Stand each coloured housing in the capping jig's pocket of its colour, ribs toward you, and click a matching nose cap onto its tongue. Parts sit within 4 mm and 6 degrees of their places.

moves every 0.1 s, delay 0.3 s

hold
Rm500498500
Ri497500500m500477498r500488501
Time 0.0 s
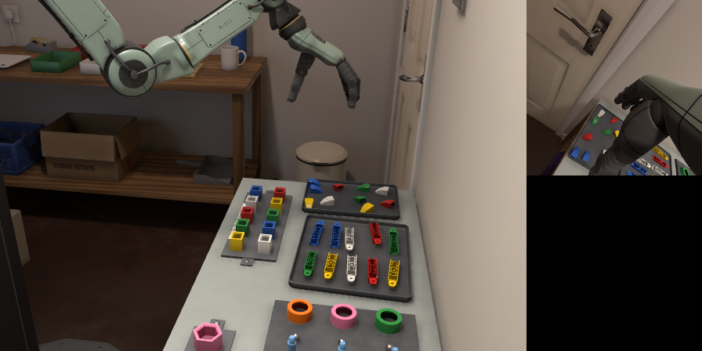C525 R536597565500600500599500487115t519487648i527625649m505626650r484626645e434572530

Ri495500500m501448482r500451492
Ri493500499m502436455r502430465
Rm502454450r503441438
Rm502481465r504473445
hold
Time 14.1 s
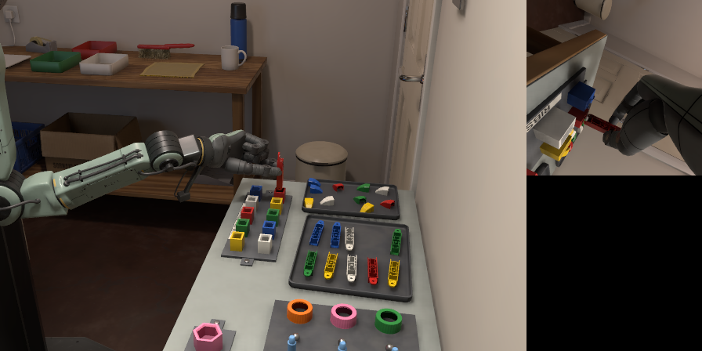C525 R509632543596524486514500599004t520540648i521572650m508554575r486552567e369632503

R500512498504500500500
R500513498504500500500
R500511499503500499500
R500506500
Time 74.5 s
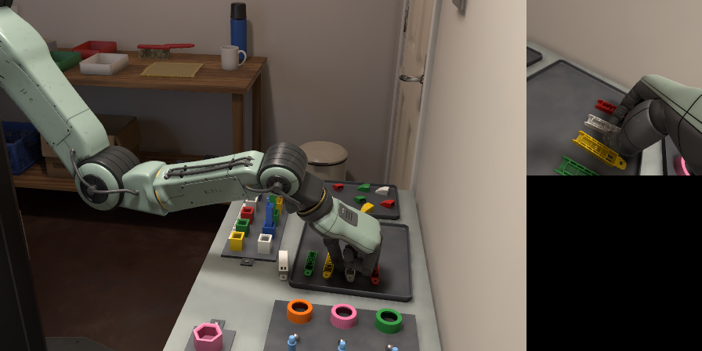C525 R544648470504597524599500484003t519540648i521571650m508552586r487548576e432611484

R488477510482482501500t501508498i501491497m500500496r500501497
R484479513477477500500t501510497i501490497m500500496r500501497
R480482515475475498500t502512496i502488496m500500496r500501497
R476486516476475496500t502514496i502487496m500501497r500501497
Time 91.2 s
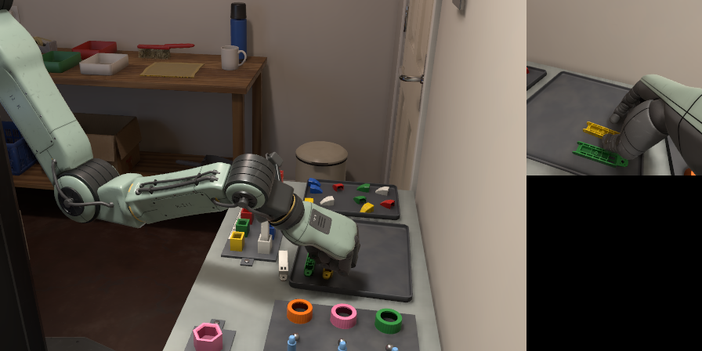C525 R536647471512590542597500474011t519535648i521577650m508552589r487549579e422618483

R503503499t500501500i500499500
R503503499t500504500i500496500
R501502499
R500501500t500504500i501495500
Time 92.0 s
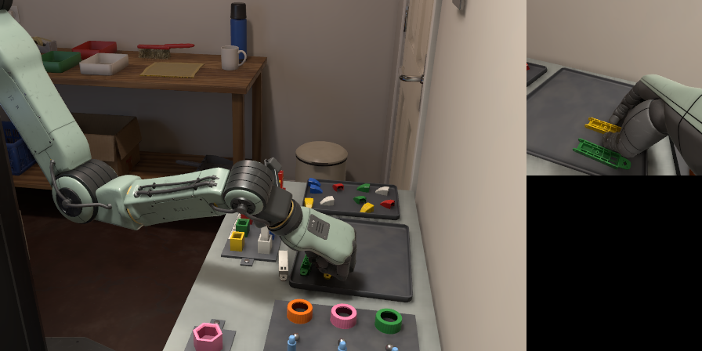C525 R535648471512590542597500474006t520538648i521573650m508552589r487549579e421618484

R500500500t501517494i503484493
R500493500t500511497i501490497m500500496r500500496
R499483501499500500500t500506499i500495499m500500496r500500497
R495469503497497501500m500500496r500500497
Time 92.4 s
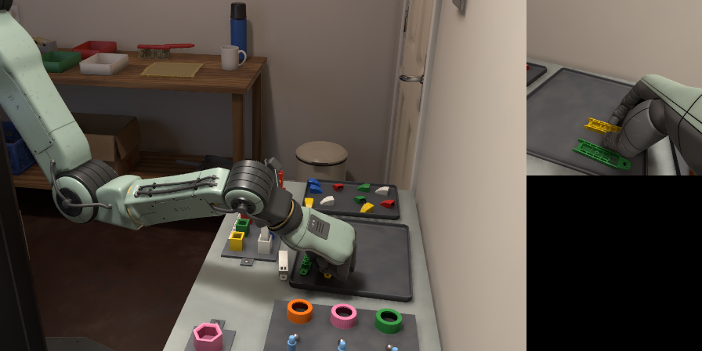C525 R535649471512590542597500474003t520539648i522571650m508553587r487549578e421618484

R489461506493492502500i501493498m500500496r500500497
R482461511486484502500t501509498i501491497m500500496r500501497
R476466516479477503500t502511497i502489496m500500496r500501497
R472470518476474501500t502513496i502488496m500500497r500501497
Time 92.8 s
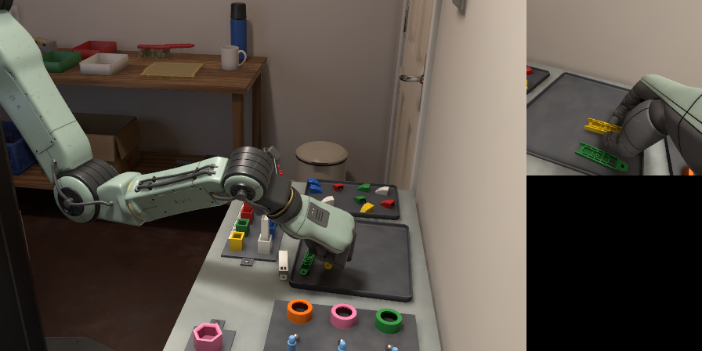C525 R533639472510591539597499477004t519539648i521572650m508553582r487549574e423617483

R471473518476473499500t502514495i502486495m500501497r500501497
R470476518476474497500t502516495i502485495
R470476518476474495500r499501498
R468477517477473493500
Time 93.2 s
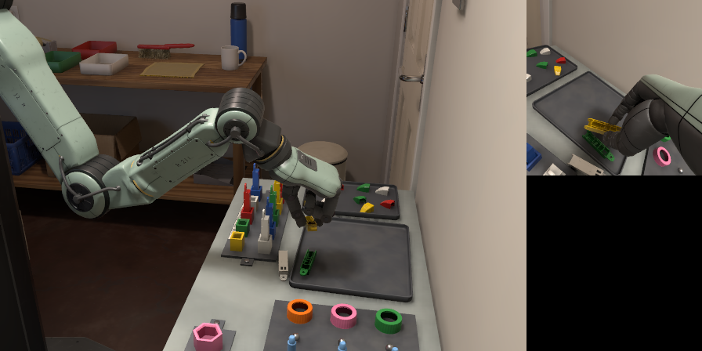C525 R522624477501600510599498511003t520540648i521571650m509553577r487550570e424617487

R467478516478473490500r500501499
R467482515480474488500
R468488514481474487500
R471499511483474485500
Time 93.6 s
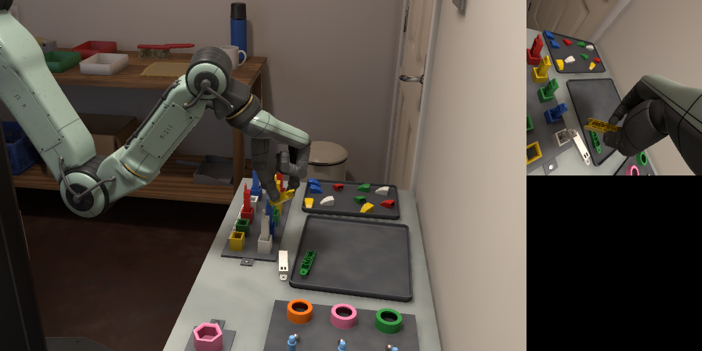C525 R509614483515596476587499550003t520540648i521571650m509554576r486551567e418621493

R474508509485475483500
R478517507488477483500
R483524504491480485500
R486528503493482485500
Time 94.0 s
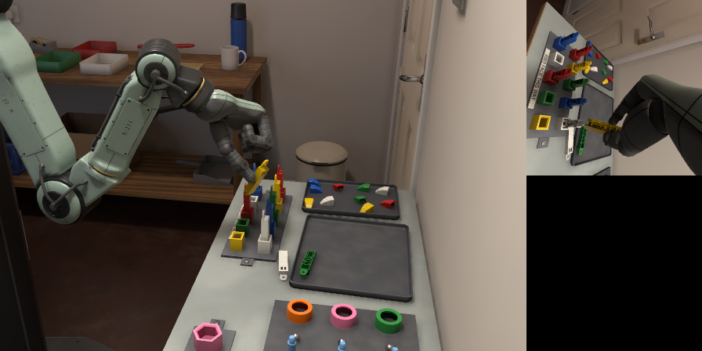C525 R497609489549579463561499579003t520540648i521571650m509554576r486552567e398629497

R488530502494484486500t502512496i502487495
R489531501495485487500t501507498i501492497
R491528501496486488500t501505499i501494498
R494523500498490490500
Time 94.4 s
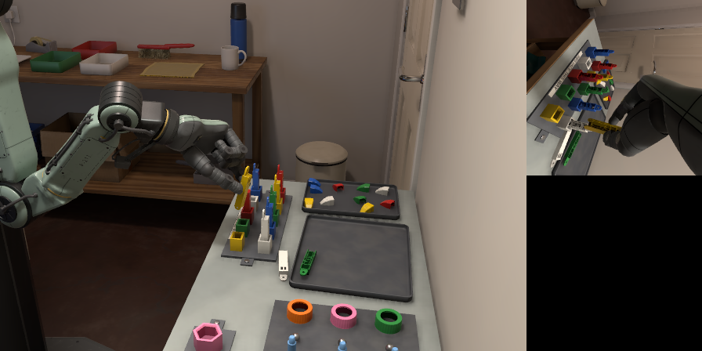C525 R490619491576560473534500594003t520540648i521571650m509554576r486552567e374632504

R496516500499494494500
R498508500
hold
hold
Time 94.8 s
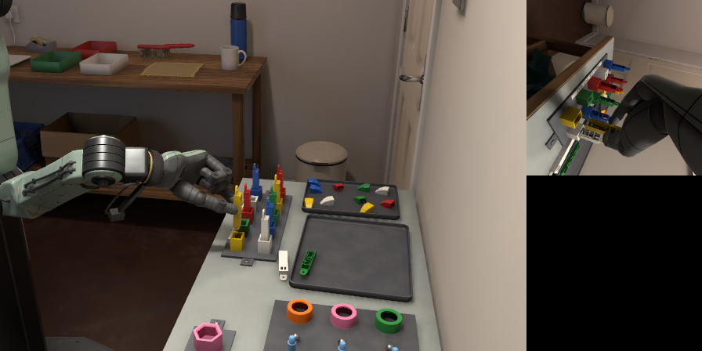C525 R488630492588545485517499599005t520539648i521571650m509554576r486552567e365631510

R500502501
R500506501
R500508500
R500508500
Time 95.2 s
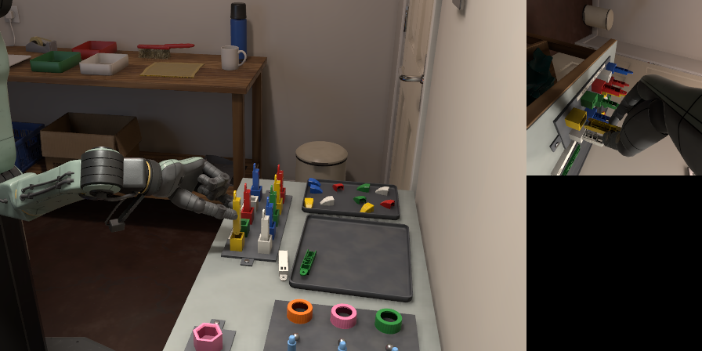C525 R487631492589544486515500599005t520539648i521571650m509554576r486552567e365631510

R500509500501501500500
R500511500502502500500
R500512499502503499500
R500512500
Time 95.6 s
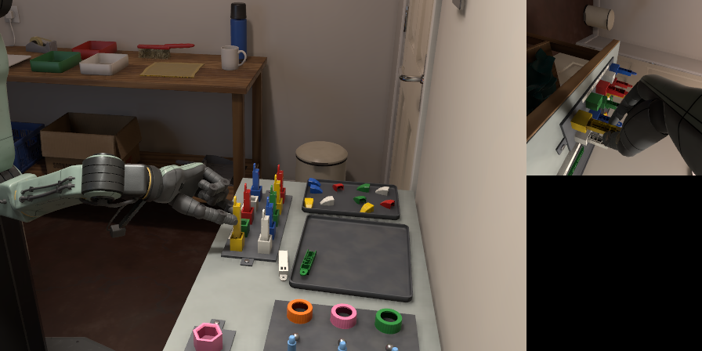C525 R487635492589544486516499599005t520539648i521571650m509554576r486552567e363631511

R500507500501501500500t502507498i501495499
hold
hold
hold
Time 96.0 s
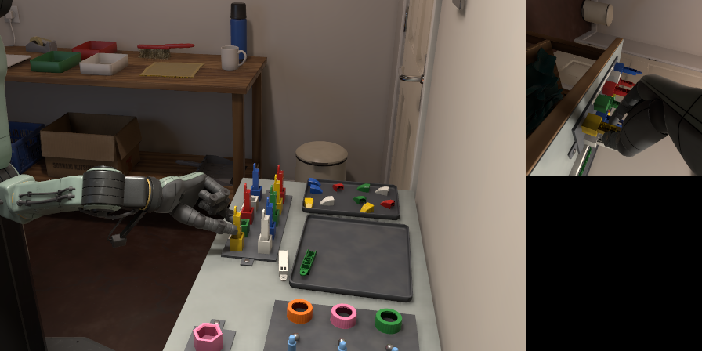C525 R487640492589544484519497598005t520539648i521571650m509554576r486552567e361631512

R500500500500500501500t500503499i500497499
R500500500501500502500t500499500i500499500
Ri500501500
Rt500499500
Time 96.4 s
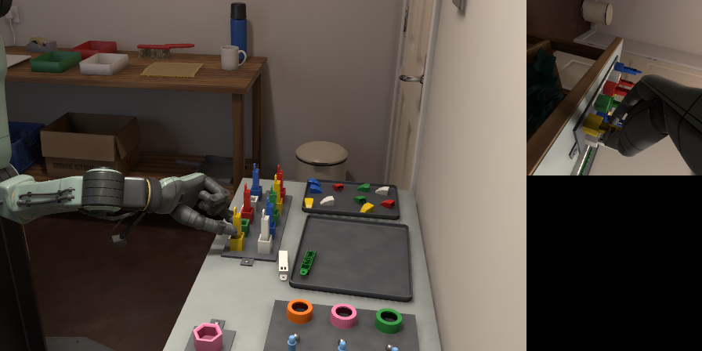C525 R487640491588544484519497598005t520539648i521572650m509554576r486552567e361631512

Ri500501500
Rt500499500i500501500
R501498500t501498500i500502500
R499497500
R493495502t500499500i499503500m500500502r500498504
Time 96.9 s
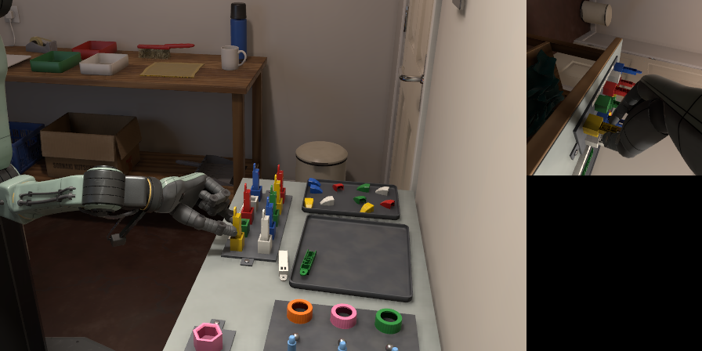C525 R487640492588546485519496598007t520537648i521574650m509554576r486552567e362631511

R487490503500502500500m500499509r500497507
R491479501501506504500m500499506r500497508
R498470500502510509500m500497506r500499507
R504467499504512512500t499499501m499498505r500500505
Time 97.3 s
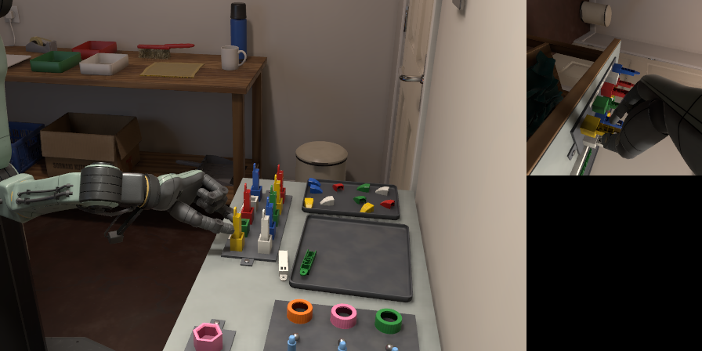C525 R484637492587546484520496598010t520536648i521577650m509553579r487550571e359630513

R509469497506514513500r500500504
R512472496507515513500
R513473496507515513500m500501502
R517480494509517514500
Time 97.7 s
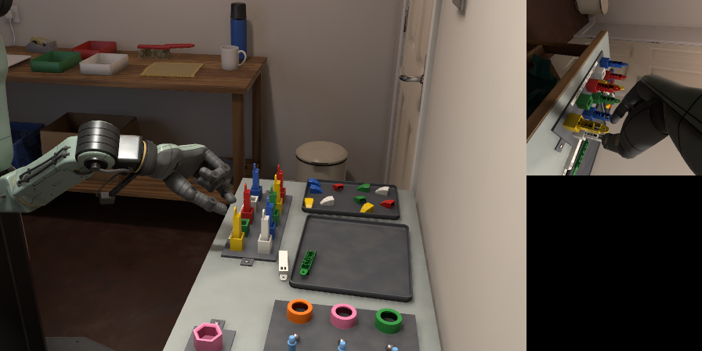C525 R485624491574561472538496592010t520535649i521577650m508550587r487548579e367632507

R522490491512520516500
R527499489515523518500m500501502
R531509486519525518500
R533518484521526517500m500501501
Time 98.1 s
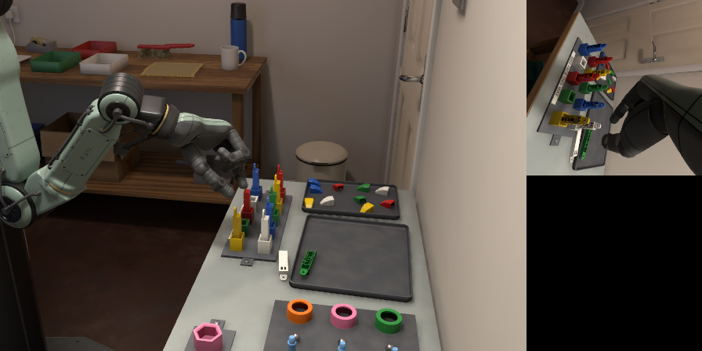C525 R491616488550579465563495578011t519535649i521577650m508551588r487548580e390631499

R532522483523526515500
R531523482524526512500
R531523480525527509500
R530524480526527507500
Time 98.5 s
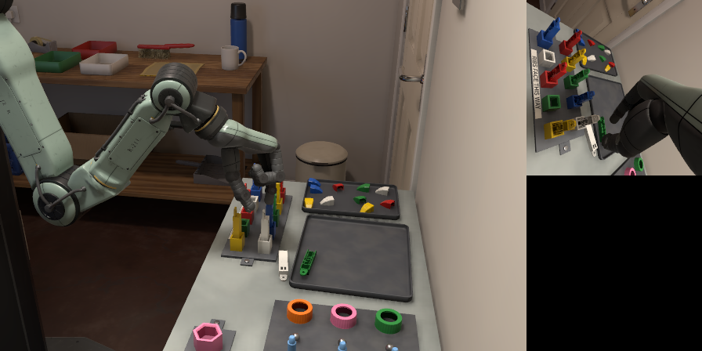C525 R504624482514597481589497546011t519535649i521577650m508552590r487548580e410625493

R527524480527526504500
R525522480526525501500
R521518482524524498500
R515515486520520496500
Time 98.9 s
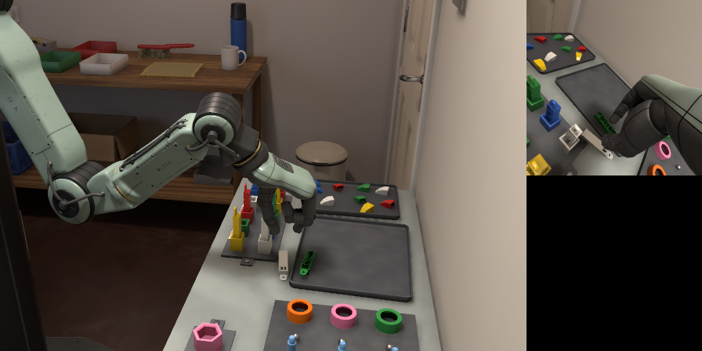C525 R517634475499598519600500505011t519535649i521577650m508552590r487548580e418620486

R509513491514514496500
R505510495508509497500
R501506498
hold
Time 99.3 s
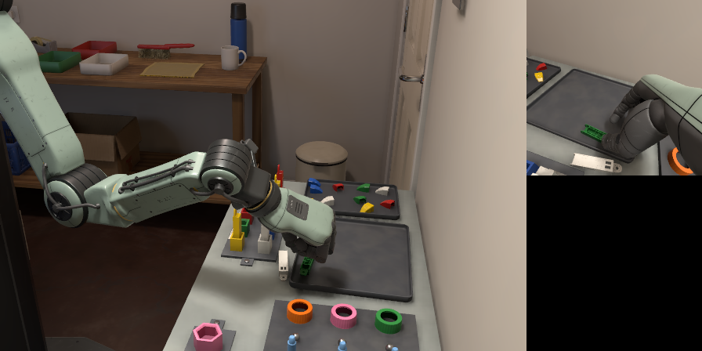C525 R525640470511588546597501476011t519535649i521577650m508552590r487548580e416621483

hold
R500500500
R501502503
R503505510
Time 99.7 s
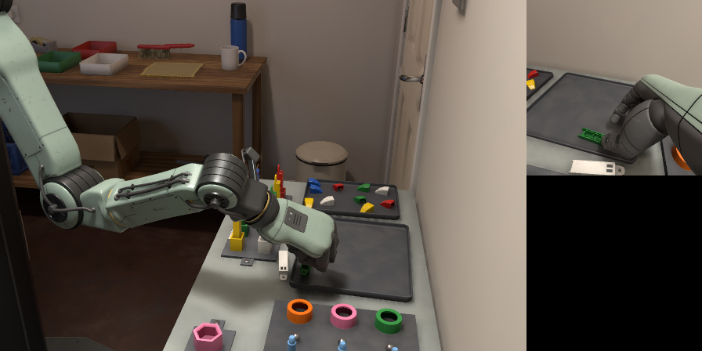C525 R526642469513587548596500473011t519535649i521577650m508552590r487548580e415621483

R503508514
R503510511
R503510506
R505506502
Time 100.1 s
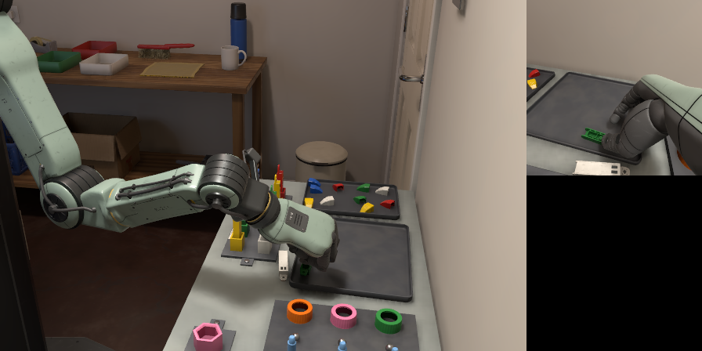C525 R527644473514587548596500473011t519535649i521577650m508552590r487548580e414622485

R507502499
R508501497t500500499
R507501498
R504501499t499501499
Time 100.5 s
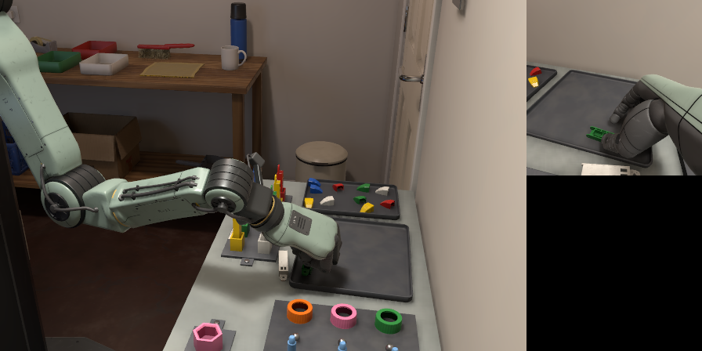C525 R529646474513587548596500473011t520535649i521577650m508552590r487548580e415621485

hold
hold
R497499499t498500500
R494499498500501500500
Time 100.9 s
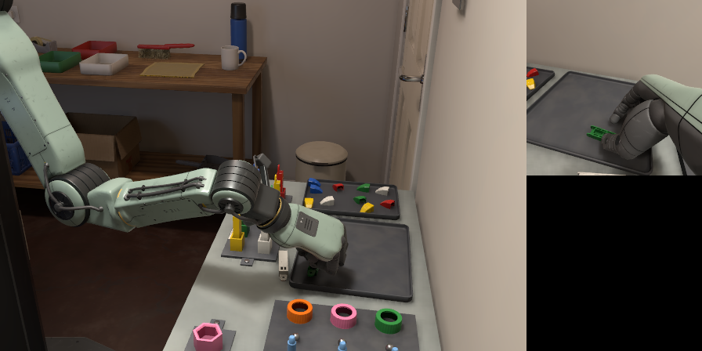C525 R531646474513587548596500473011t520535648i521577650m508552590r487548580e417621485

R493500498
R494500498t500500501
R497502499
R499504500t501500500
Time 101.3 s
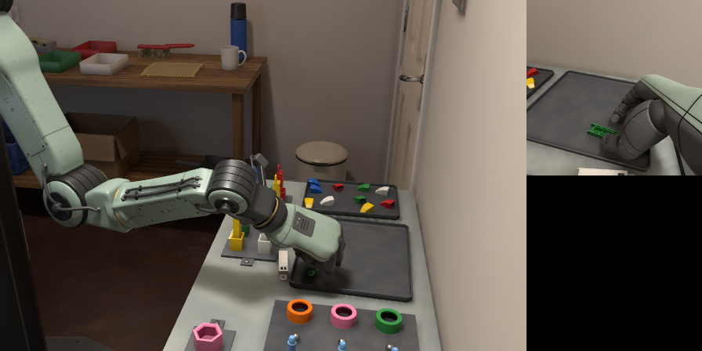C525 R529646473514587548596500472011t519535648i521577650m508552590r487548580e415622485

R500505500
R500504500t500503500i500498500
R500503500t500505500i500494500
Ri501494500
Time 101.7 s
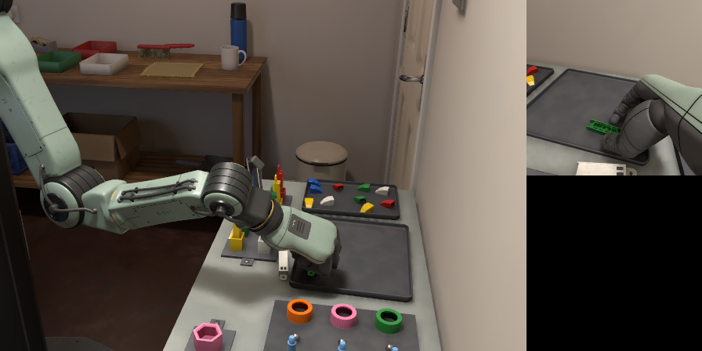C525 R528648473514587548596500472010t519535649i521577650m508552590r487548580e414622485

Rt500505500i501494500
Rt500503499i501496499
Rt500510497i501491497m500500497r500500498
Rt501516494i502485494m500499496r500500496
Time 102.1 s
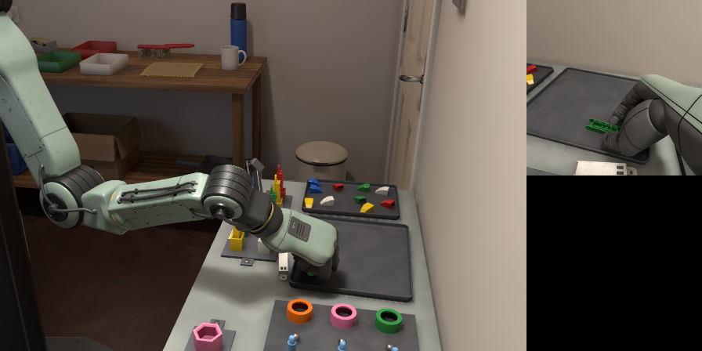C525 R528648473514587548596500472005t520538649i521573651m508552590r487548580e414622485

R500500501t501514495i502487495m500500496
R500491501499499500500t500507498i501493498m500500496r500500496
R499480502497497500500m500500496r500500497
R497466505492491501500m500500496r500500497
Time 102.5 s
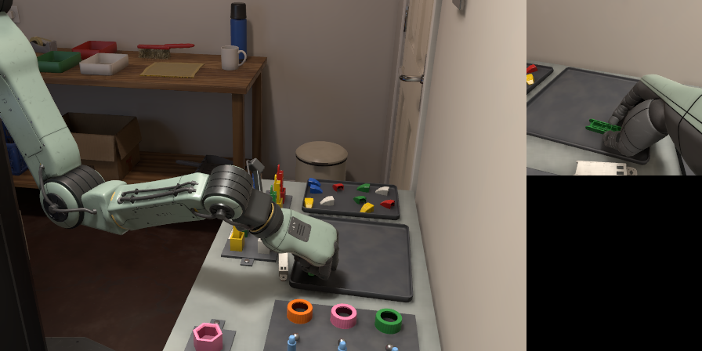C525 R528648473514587548596500472003t520540648i521571650m508552586r487548576e414622485

R494455510486485503500t501508498i501492498m500500496r500501497
R490450515480478503500t502510497i502490497m500500496r500501497
R486451519476474502500t502512497i502488496m500500496r500501497
R482461521475472499500t502514496i502487495r500501497
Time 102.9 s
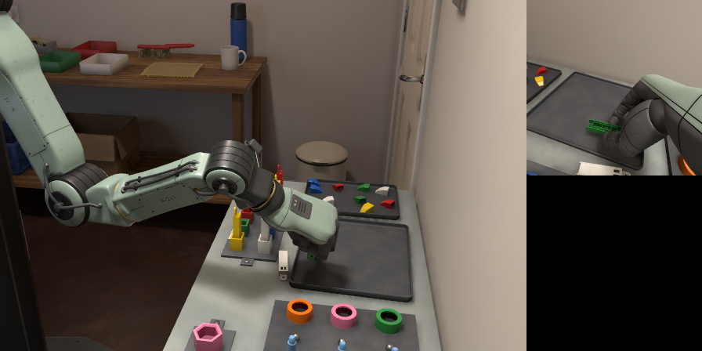C525 R526635475507592538599499485004t519539648i521571650m508552581r487549572e419619485

R479474523474471497500t502516496i502485495m500501498
R477485525475471494500t502517495i502484495m500501498r500501498
R475492525476471491500r500502499
R473496524477471488500i503483494m500501499
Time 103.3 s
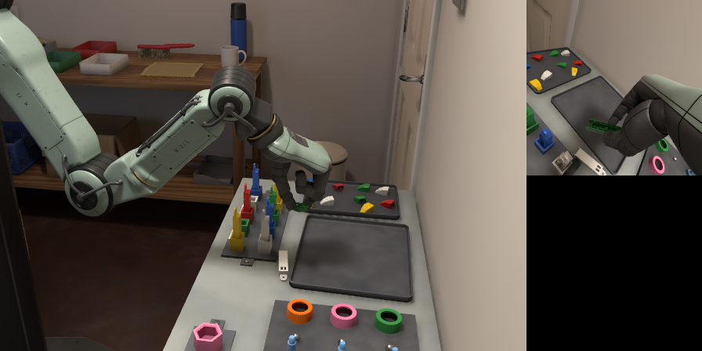C525 R518618482501600501597499526003t519540648i521571650m508553577r487550569e426616488

R472498523478471486500
R471499522480471484500
R471500520482471482500
R473505518486473481500
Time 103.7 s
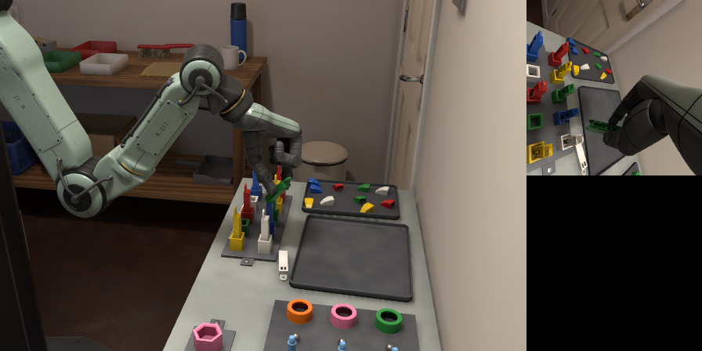C525 R507615492526592471576499565003t519540648i521571650m508554576r487552568e414623496

R475511516489475481500
R478518513491478482500
R482526510494482484500
R485530509496484486500t503516495i503484494
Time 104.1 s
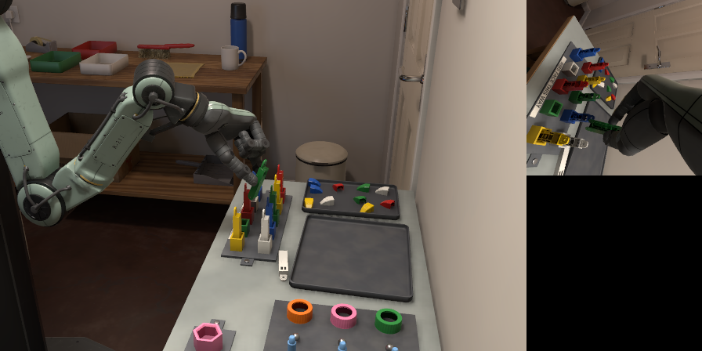C525 R497616500564571470543500590003t519540648i522571650m508554576r487552568e389631501

R488527506497487489500t503514496i502486495
R492522504498492492500t502509497i501491497r500500499
R496515502499496496500t501507498i500493498
hold
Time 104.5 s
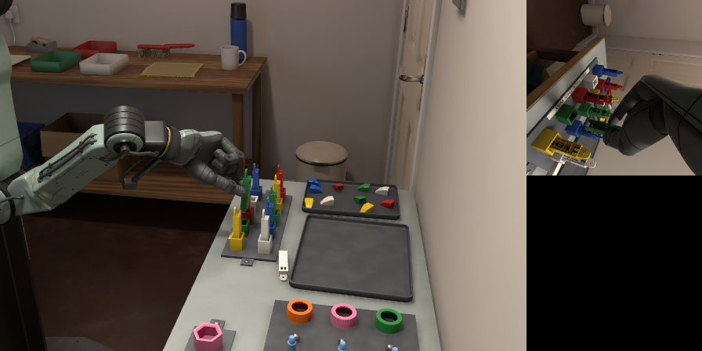C525 R491627504583553484519500598003t520540648i522571650m508554576r487552568e367632506

hold
R500503501
R500507501r500500501
R499509500
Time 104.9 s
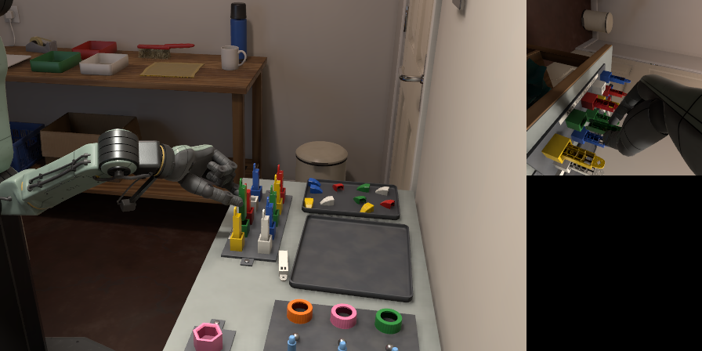C525 R490631505586550486516500599004t520540648i521572650m508554576r487552567e364631508

R499509500501499500500
R500510499
R500511498502499499500
R500512499
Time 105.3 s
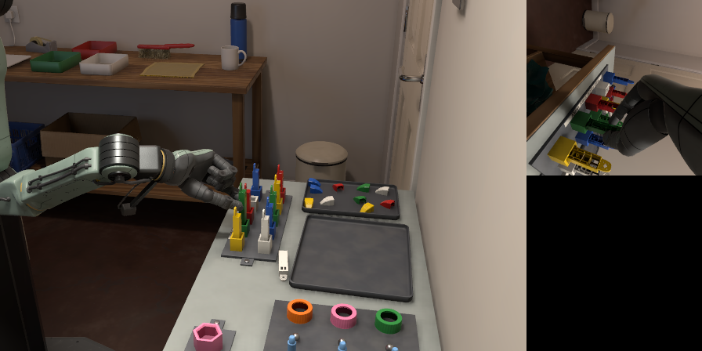C525 R489634505586550487515499599004t520540648i521572650m508554576r487552568e362631508

R500512499502499499500
R500507499
hold
Rt502507498
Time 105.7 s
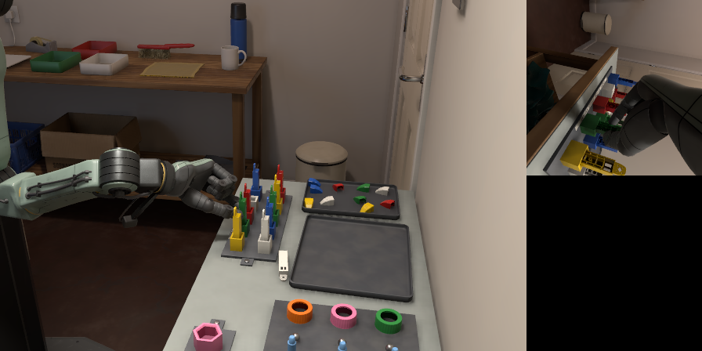C525 R490640505586549490514496599004t520540648i521572650m508554576r487552568e361631509

Rt502508498i501492497
Rt501507499i501493498
R500500500500500501500t500502499i500498499
R500500500500500502500t500499500i500501500
R501500500500500502500
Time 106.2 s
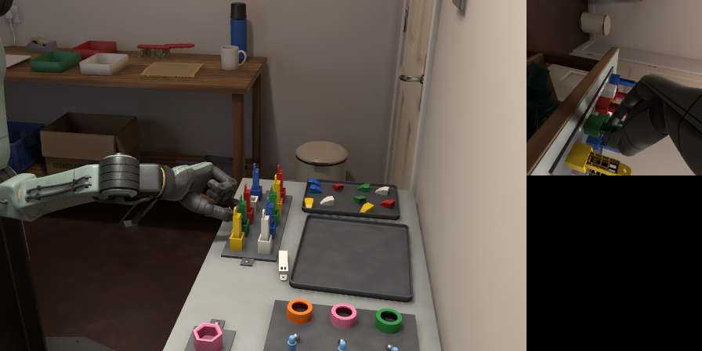C525 R489640505587549490514496599004t520540648i521572650m508554576r487552568e361631509

Rt500499500i500501500
Rt500499500
Rt500497500i499503500
R499499500t500497500
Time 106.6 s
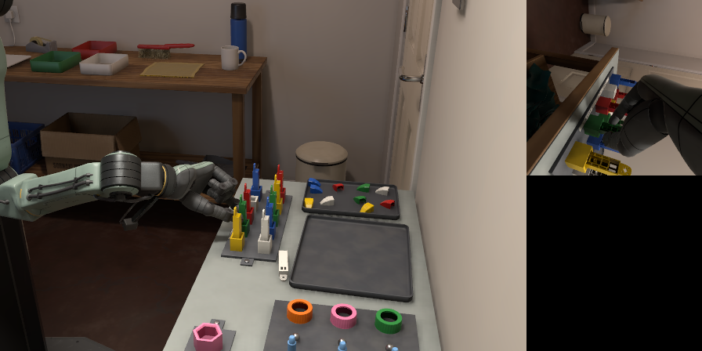C525 R490640505585551490514496599007t519538648i521574650m508554576r487552568e362631509

R499497500i499503500m500500502r500499503
R496492500500500499500i500502500m500496505r500497507
R492484501500500498500i500501500m500499506r500497508
R492470500m500498506r500498507
R497459497500501500500m500501508r500499505
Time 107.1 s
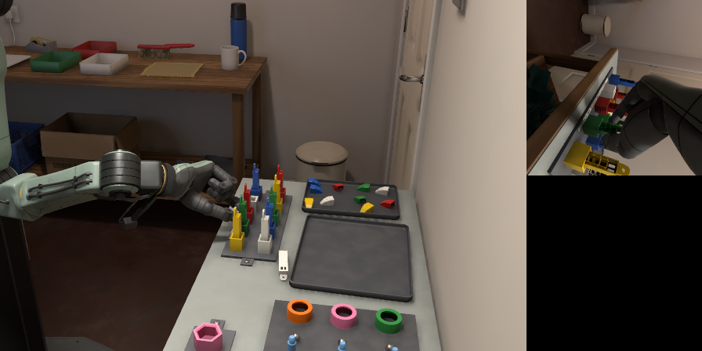C525 R489638505586551490514496599011t519535648i520577650m508553578r487550571e361631509

R510463486503508506500
R523473475506515513500r500500502
R532487466509520517500m499500503
R536501460512524519500
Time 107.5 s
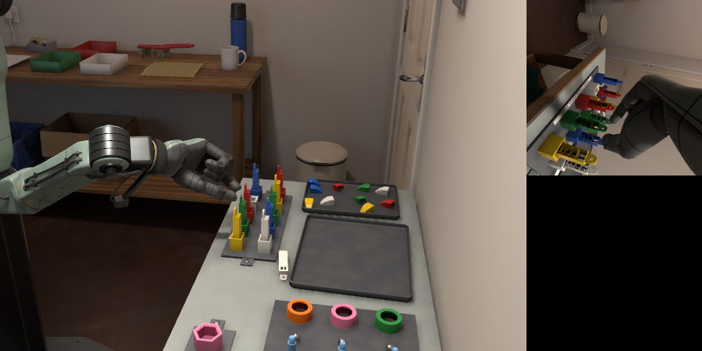C525 R488623502584553486519495598011t519535648i521578650m508552587r487548579e367632507

R536512460516526518500
R533518461518527516500
R526528468518525513500
R518536476517522510500
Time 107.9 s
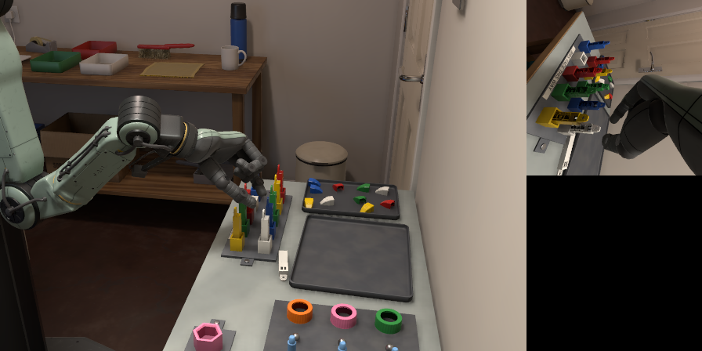C525 R502624485558577474553488584011t519535648i521578650m508552590r487548579e391630497

R510534485512517506500
R505525493507510503500
R501514498503504501500
R499506499
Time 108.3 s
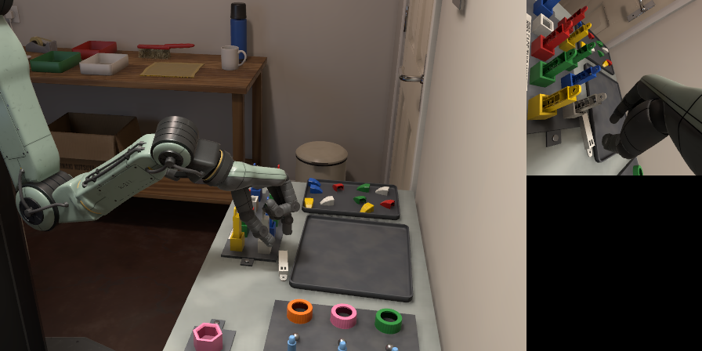C525 R511637474536591479580482557011t519535648i521578650m508552590r487548579e398629494

hold
hold
R500508501
R500515501
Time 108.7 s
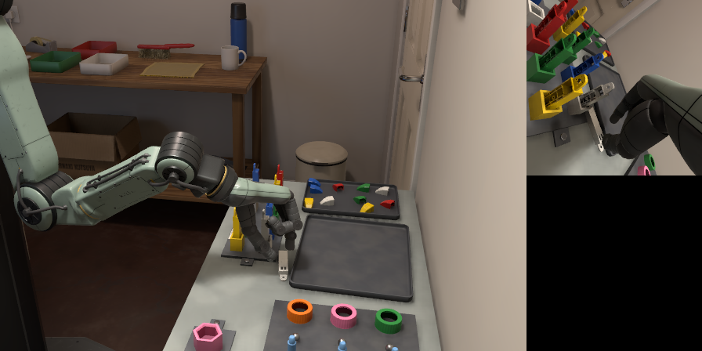C525 R511641473534592481582481554011t519535648i521578650m508552590r487548579e397629494

R499516500500501499500
R499513500
R495508500500500500500
R492502500
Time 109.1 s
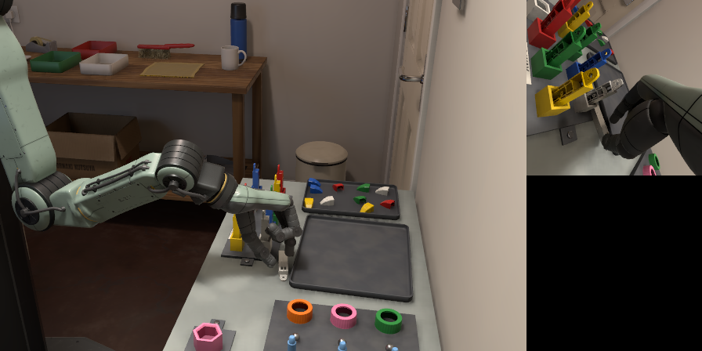C525 R511646473535592480582480554011t519535648i521578650m508552590r487548579e395629495

R490500500
R490499501
R494497500
R498496500i500498499
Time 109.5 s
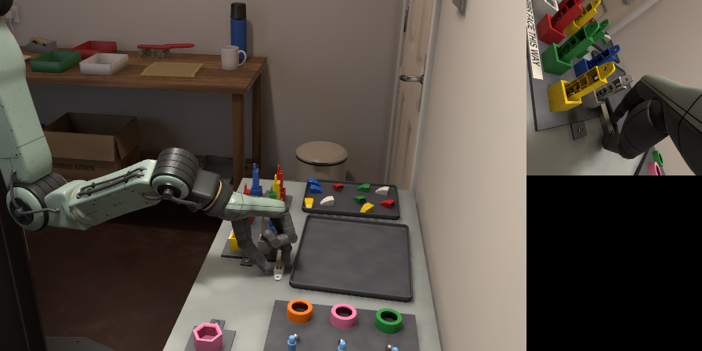C525 R508648473535592480582480553011t519535648i521578650m508552590r487548579e392630496

Ri500497499
Ri500497499
hold
Rt500502500i500497500m500500499
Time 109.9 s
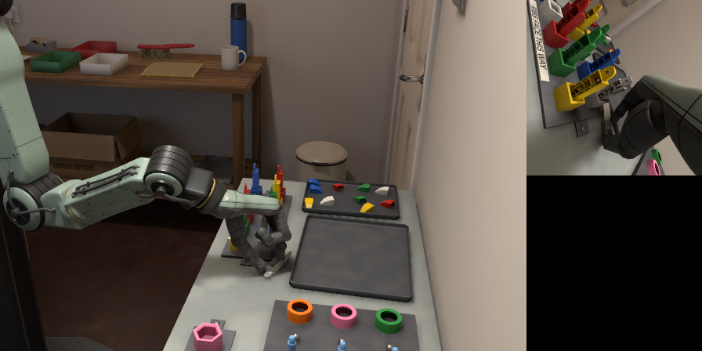C525 R506647473535592480582480553011t519535648i520578650m508552590r487548579e391630497

R500499500t501505499i501495499m500500497r500501497
R500494499m500500496r500500496
R501488498m500500496
R502485497t500496501i499503501m500500503r500499503
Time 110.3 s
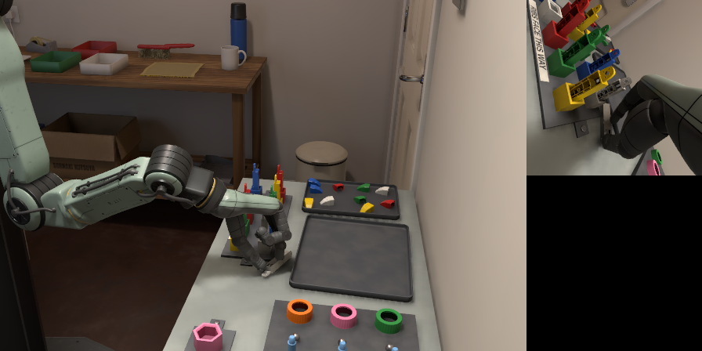C525 R506647473535592480582480553009t519537648i521576650m508552588r487549579e391630497

R502486496m500500503r500500504
R501492497i499504501
Rm500501501
R500500500
